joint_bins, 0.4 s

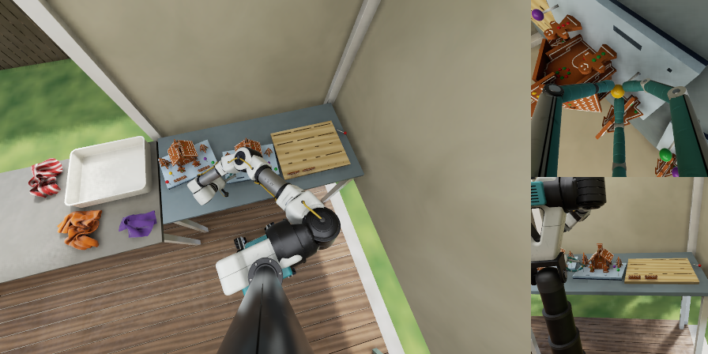R joints 75 -12 -128 64 -128 96 -156, 554 -29 51, 52 -64 -56, 51 76 -40, 15, tips 0 -15 199, 9 6 199, -14 7 199. Torso joints 525. Base. Camera 28 -24 1186, 33 -14 -93, -40 -92 0

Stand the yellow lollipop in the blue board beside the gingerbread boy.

128 127 128 127 128 128 128 0 128 123 130 135 132 131 120 132 131 128 128 128 128
